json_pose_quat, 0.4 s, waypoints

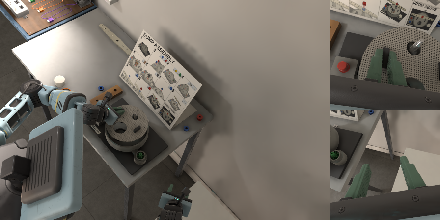R 562 -325 1037, 67 37 -64, 49 -87 1, 52. L 627 127 982, 76 1 -65, 1 -100 0, 11. Base. Camera 143 -494 2271, 43 33 -84, 74 -66 12
{"right": {"position": [0.562, -0.325, 1.037], "rotation": [0.104, -0.876, -0.232, -0.409], "gripper": 0.052}, "left": {"position": [0.627, 0.127, 0.982], "rotation": [0.004, -0.909, -0.005, -0.418], "gripper": 0.011}, "base": [0.000, 0.000, 0.000]}

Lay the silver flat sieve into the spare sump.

{"left": {"position": [0.627, 0.127, 0.979], "rotation": [0.006, -0.909, -0.009, -0.418], "gripper": 0.000}}
